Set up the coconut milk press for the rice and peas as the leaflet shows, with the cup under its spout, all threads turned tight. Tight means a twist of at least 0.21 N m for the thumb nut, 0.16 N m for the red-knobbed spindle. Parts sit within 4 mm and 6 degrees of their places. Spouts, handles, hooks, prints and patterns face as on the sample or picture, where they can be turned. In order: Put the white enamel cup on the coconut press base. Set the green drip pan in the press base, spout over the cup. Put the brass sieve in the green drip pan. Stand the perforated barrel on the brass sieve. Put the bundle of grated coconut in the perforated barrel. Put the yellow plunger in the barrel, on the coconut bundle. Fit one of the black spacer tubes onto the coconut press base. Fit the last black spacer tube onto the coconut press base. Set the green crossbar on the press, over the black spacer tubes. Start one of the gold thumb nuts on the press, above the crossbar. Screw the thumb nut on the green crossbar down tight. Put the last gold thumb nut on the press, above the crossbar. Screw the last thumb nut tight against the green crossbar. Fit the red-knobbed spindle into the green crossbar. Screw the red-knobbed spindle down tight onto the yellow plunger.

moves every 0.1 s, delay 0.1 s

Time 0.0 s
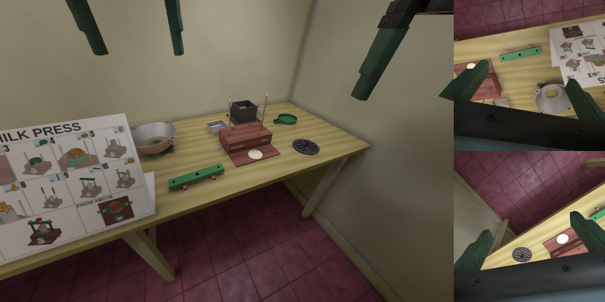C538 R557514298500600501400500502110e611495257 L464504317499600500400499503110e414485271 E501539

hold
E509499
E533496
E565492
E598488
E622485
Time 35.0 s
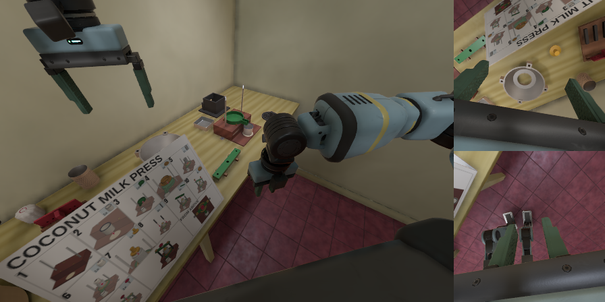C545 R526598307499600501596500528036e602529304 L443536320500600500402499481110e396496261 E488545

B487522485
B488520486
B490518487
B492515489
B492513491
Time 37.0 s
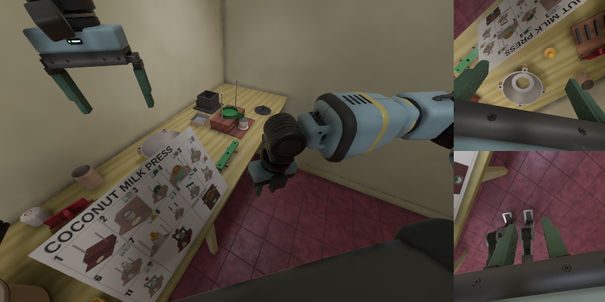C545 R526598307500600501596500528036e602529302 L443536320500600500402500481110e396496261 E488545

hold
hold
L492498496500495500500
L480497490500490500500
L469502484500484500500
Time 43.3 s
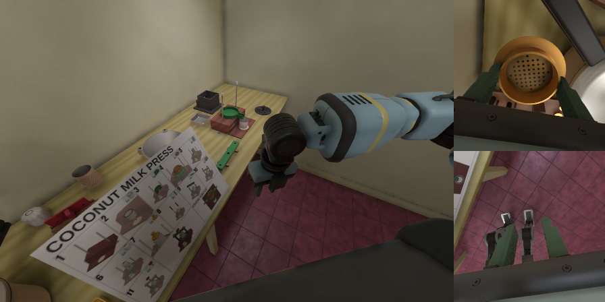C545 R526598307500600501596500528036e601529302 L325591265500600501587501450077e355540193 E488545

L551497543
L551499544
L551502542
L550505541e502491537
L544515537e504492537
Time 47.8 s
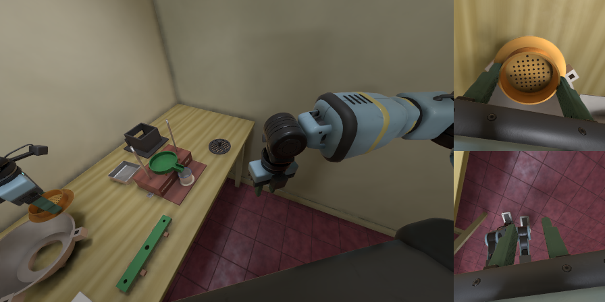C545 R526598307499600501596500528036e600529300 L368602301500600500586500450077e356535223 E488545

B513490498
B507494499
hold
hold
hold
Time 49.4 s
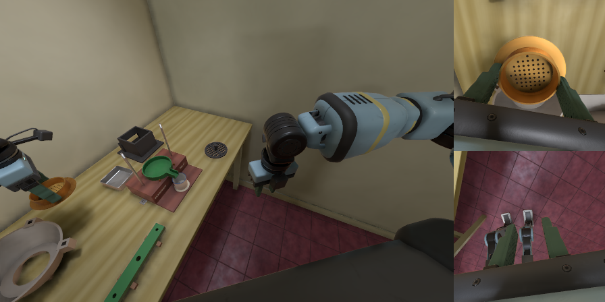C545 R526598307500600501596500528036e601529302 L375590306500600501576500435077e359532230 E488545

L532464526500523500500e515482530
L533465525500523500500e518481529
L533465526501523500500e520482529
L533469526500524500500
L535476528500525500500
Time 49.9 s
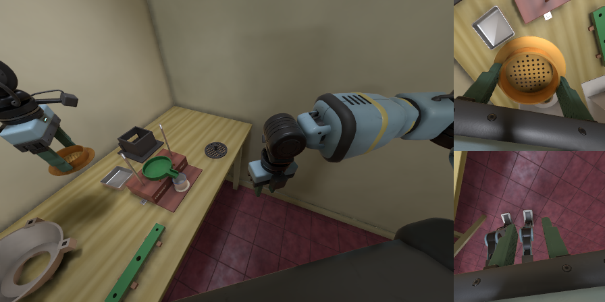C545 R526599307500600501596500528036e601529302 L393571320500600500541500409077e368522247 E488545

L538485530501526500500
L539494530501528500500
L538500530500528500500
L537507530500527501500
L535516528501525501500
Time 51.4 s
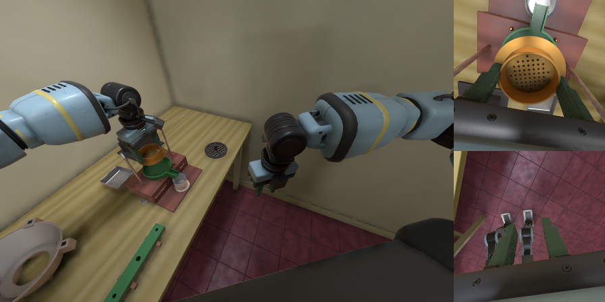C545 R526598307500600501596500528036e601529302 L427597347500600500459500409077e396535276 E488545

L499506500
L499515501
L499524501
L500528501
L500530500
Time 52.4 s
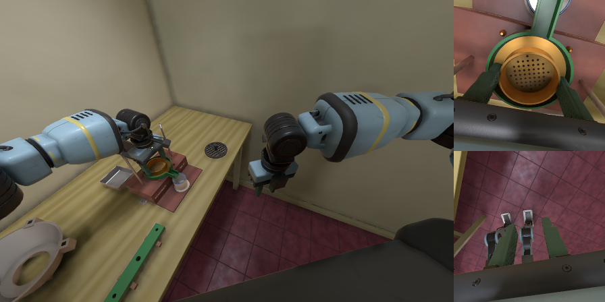C545 R526598307500600501596500528036e601529302 L427618347500600500460500409077e398546277 E488545

L500499500
hold
L500500500500500500510
L500500500500500500507
hold
L500499499
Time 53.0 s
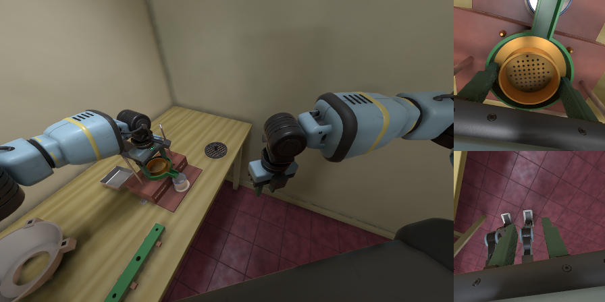C545 R526598307500600501596500528036e601529302 L427618347500600500459500409084e398546277 E488545

L500500499
L500500500
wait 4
L501501500
hold
hold
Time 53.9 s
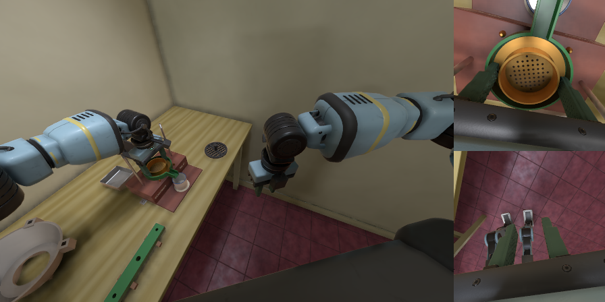C545 R526598307500600501596500528036e601529302 L427618347500600500459500409084e398546277 E488545

hold
L500487500
L500472500
L500456500
L500447500
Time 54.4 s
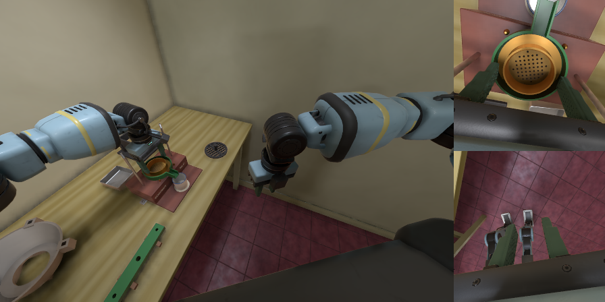C545 R526598307500600501596500528036e601529302 L427610347500600500459500409084e397543277 E488545

L500439500e499467498
L499437498e500466497
L494437493500499500500e495469493
L486443486e487473487
L472459474500498500500e472478476
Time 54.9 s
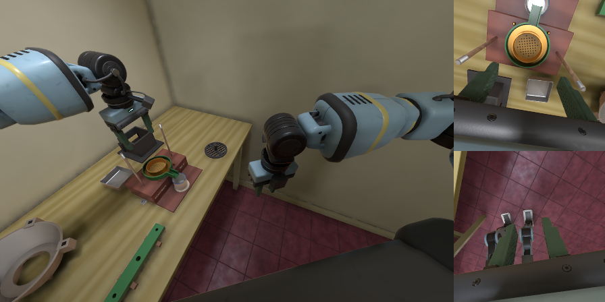C545 R526598307499600501596500528036e601529302 L425576345500600501460501408084e395526275 E488545

L461478463499496500500e460490467
L455495458499496500500e456501460
L453509456499496500500e457506456
L453514456500496500500
L455515456500496500510
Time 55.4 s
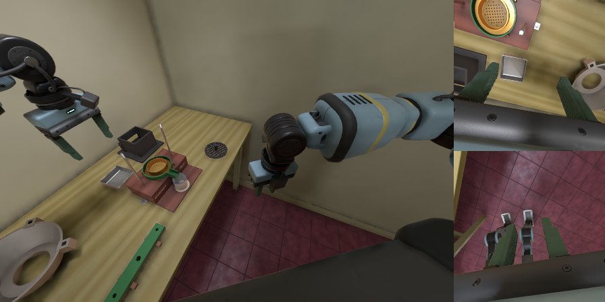C545 R526598307499600501596500528036e601529302 L403570324500600500467500406084e375522256 E488545

L455516456499496500500
L454515457499496500500
L454515457499496500500
L454515456500496500500
L454515456500496500500
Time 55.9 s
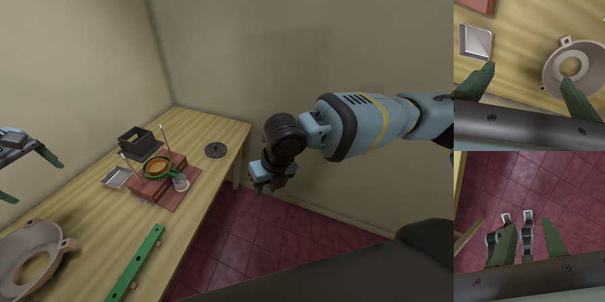C545 R526598307499600501596500528036e601529302 L377578300500600500474500403094e358530228 E488545

L454514456499496500500
L455514457499496500500
L455515457500496500500
L455515456500495500500
L454515456499495500500
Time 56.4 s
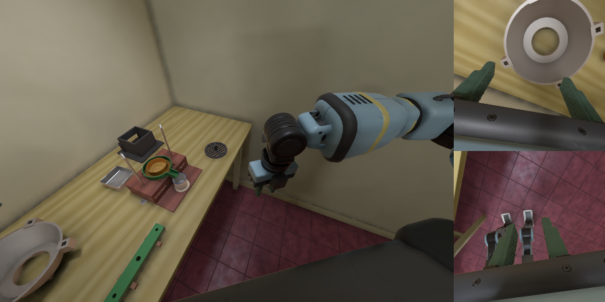C545 R526598307499600501596500528036e601529302 L351586276500600500482501402094e354537201 E488545

L454514457499496500500
L454514457500496501500e506510469
Re500503500 L455515457500496501500e506511473
L455515456500496500500e507507478
L454513457500496500500e506504484
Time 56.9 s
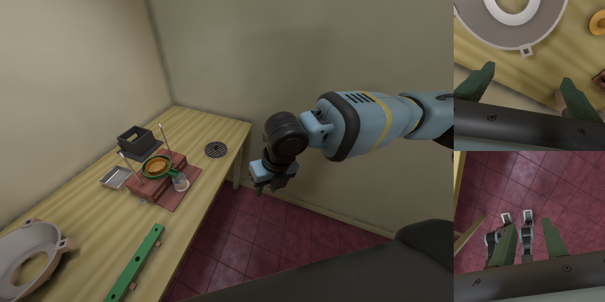C545 R526597306500600501596500528036e601529302 L326593252500600500490500401094e357542182 E488545

L454515457500496501500e504503488
L455516457500496501500e503502492
L456516457499496501500e500502500
L459518460499496500500
L464520467500497500500
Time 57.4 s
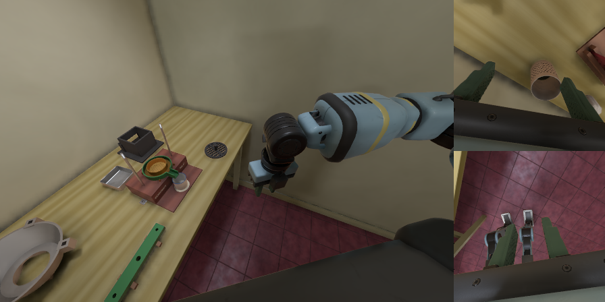C545 R526598307499600501596500528036e601529302 L301603228501600500497500400094e359544177 E488545

L473518476500498501500
L482514485
L491508493
L497502499
hold
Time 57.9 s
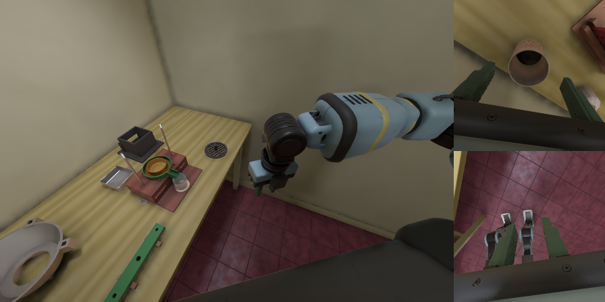C545 R526598307500600501596500528036e601529302 L290610218500600500500500400094e357543182 E488545

hold
L499508500500499500500
L499517500
L499524501
L499528501
L499524500500500501500
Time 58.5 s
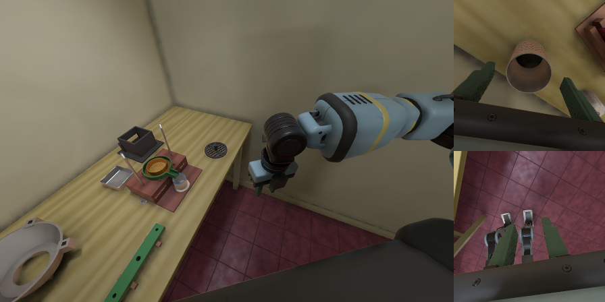C545 R526598307500600501596500528036e601529302 L289617219500600500501500400094e356543185 E488545

L499517500
L500509500
hold
hold
L500499500500500500465
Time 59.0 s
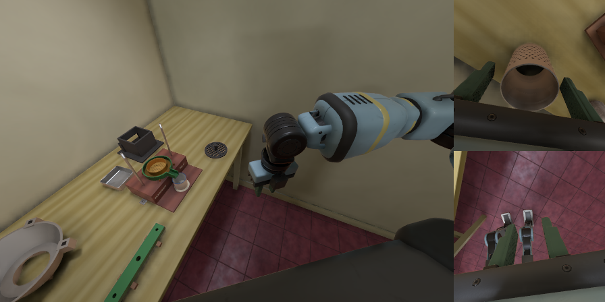C545 R526598307500600501596500528036e601529302 L289625219500600500501500400094e356544189 E488545

hold
L500500500
hold
hold
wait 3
L503488503
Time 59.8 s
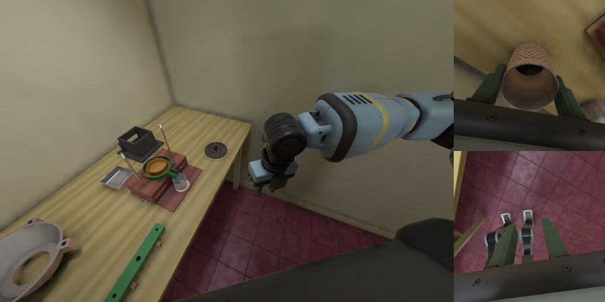C545 R526598307500600501596500528036e601529302 L289625219500600500501500400065e356544189 E488545

L507473506
L512459511500501499500
L517449516500502499500
L522445521500502500500
L526446525500502500500
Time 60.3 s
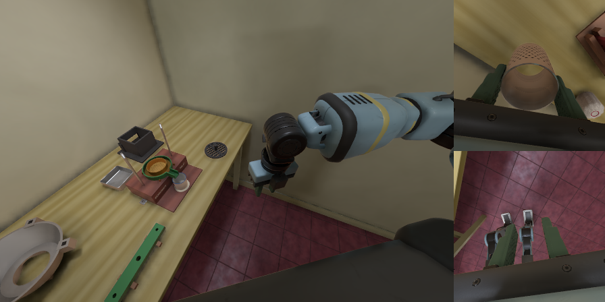C545 R526598307500600501596500528036e601529302 L294608223500600500499500400065e358543180 E488545

L534457532500503499500e501500496
L542469540500504499500e499501503
L546477545500504499500e497499508
L548481546500505499500e496497513
L548483546500505499500
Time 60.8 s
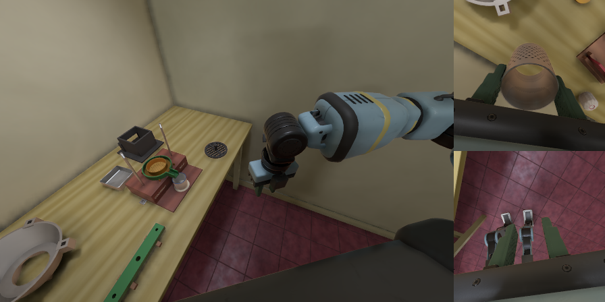C545 R526598307500600501596500528036e601529302 L314586242499600500494500400065e358542179 E488545

L548483546500504499500
L548483546500504499500
L548482546500505500500
L548482546500505500500
L547482545500504499500
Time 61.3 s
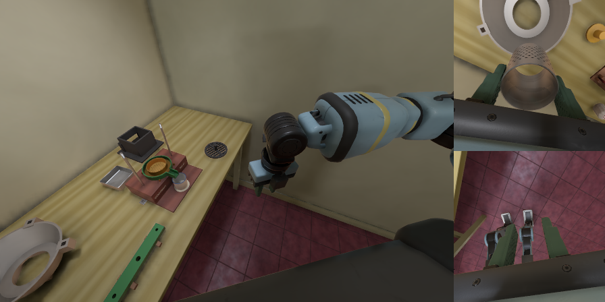C545 R526598307500600501596500528036e601529302 L340576266499600500485500401065e355538192 E488545

Re501500500 L547482545500504499500e500485543
L547482544500504500500e504483545
L547481544501504500500e506484547
L547482544500504500500e510485549
L546481545500504500500e514484550
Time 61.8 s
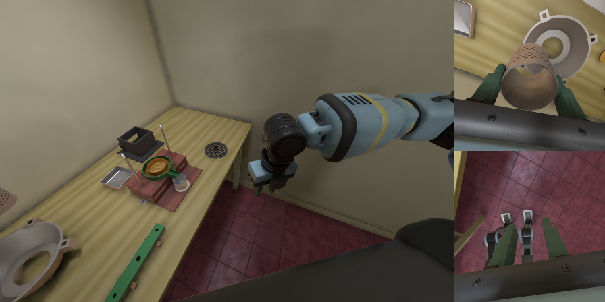C545 R526598307500600501596500528036e601529302 L367567291499600499477499403065e356531217 E488545

L547482545500505500500e519484551
L546482544501505500500e523484550
L546482544501504500500e528483549
L547483545501504500500
L548487545500504500500
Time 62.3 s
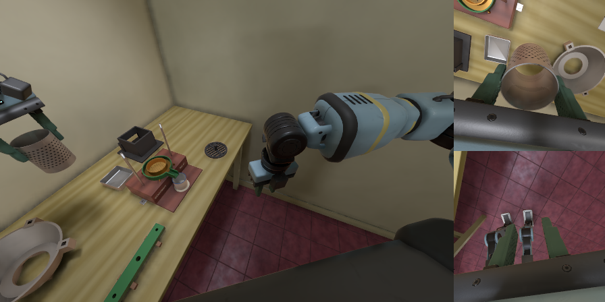C545 R526598307500600501596500528036e601529302 L393556316499600500469500405065e367522245 E488545

L548493545500504500500
L546502544501504500500
L540521539501504500500
L531541531501503500500
L520556521
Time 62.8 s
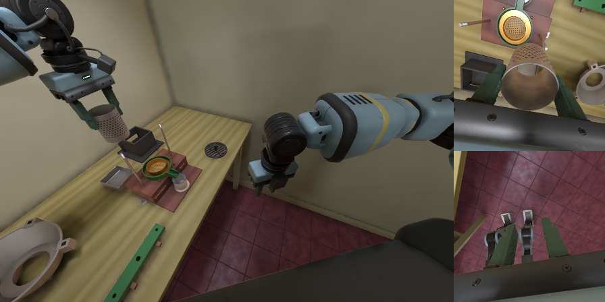C545 R526598307500600501596500528036e601529302 L418557339499600499462499407065e390519270 E488545

L511563513501501500500
L507563508
L506557506e504524506
L504544504500501500500
L503530503
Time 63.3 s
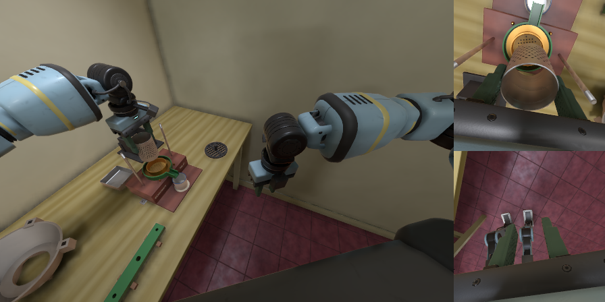C545 R526598307500600501596500528036e601529302 L426589347499600500460500408065e396534276 E488545

L501515501
L500504500
hold
hold
L499505500
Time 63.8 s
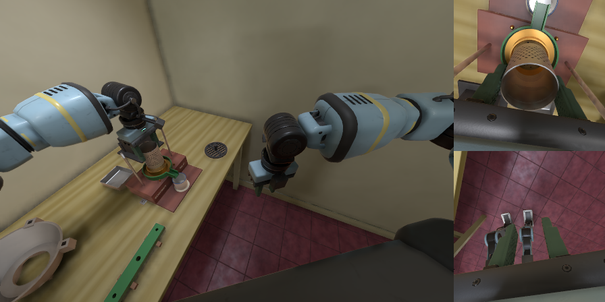C545 R526598307500600501596500528036e601529302 L427597348499600500460500408065e396538277 E488545

L498511500
L499515500
L500516500
L500515500
L500510500
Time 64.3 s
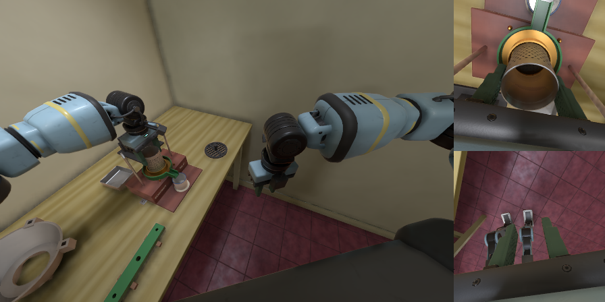C545 R526598307500600501596500528036e601529302 L427604347499600500460500409065e397541277 E488545

L500505500
hold
hold
L500500500500500500510
hold
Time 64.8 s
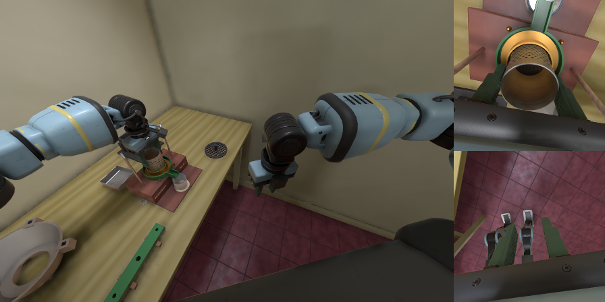C545 R526598307500600501596500528036e601529302 L427606348499600500460500409065e397542277 E488545

hold
hold
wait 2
L500487500
L500473500
L499458499
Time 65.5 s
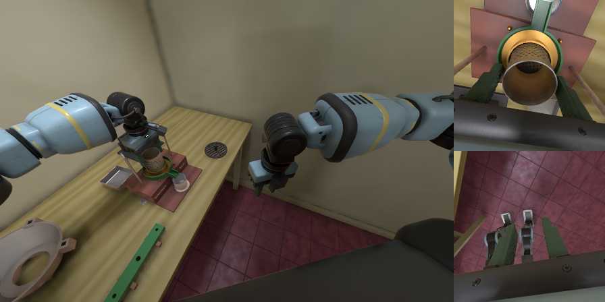C545 R526598307500600501596500528036e601529302 L427602348499600500460500409075e397542277 E488545

L498448497
L494440495
L490441490
L478452479
L465468468
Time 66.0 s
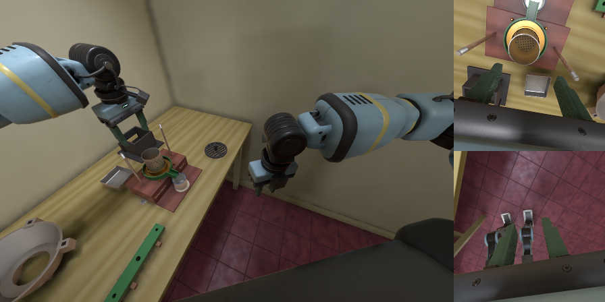C545 R526598307499600501596500528036e601529302 L423573344499600501460500409075e394528274 E488545

L456489462
L454505459e457503459
L454515458e460506456
L454516458
L454517458
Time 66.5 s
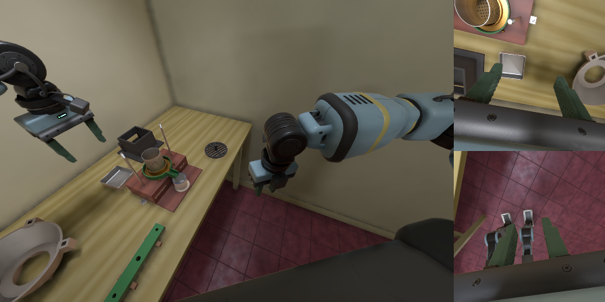C545 R526598307499600501596500528036e601529302 L398572323499600501460500408075e372526254 E488545

L454518458
L454517459
L454517459
L454517459
L454517459
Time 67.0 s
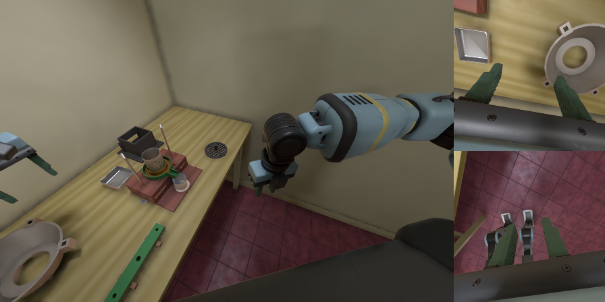C545 R526598307499600501596500528036e601529302 L373581300499600500460500409075e358534227 E488545

L454517458
L454517458
L454516459
L454517459
L455518459
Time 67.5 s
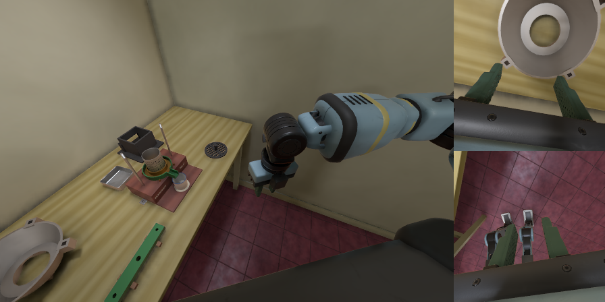C545 R526598307499600501596500528036e601529302 L347590277500600500460500409075e354539202 E488545

L456518459
L459520462
L464521468499499500500
L473519477e502504491
Re499498499 L483516484500500500500e501504494
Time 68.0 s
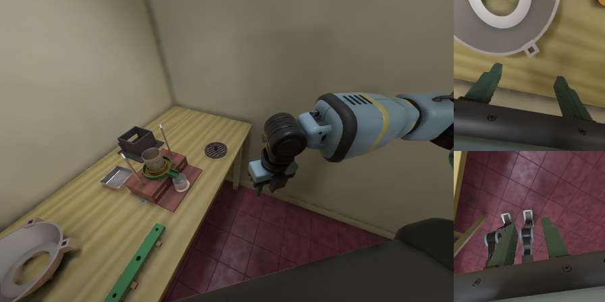C545 R526598307499600501596500528036e601529302 L324601257500600499460499408075e356540187 E488545

L492508492e501502497
Le500500499
hold
L500500501
B499501500
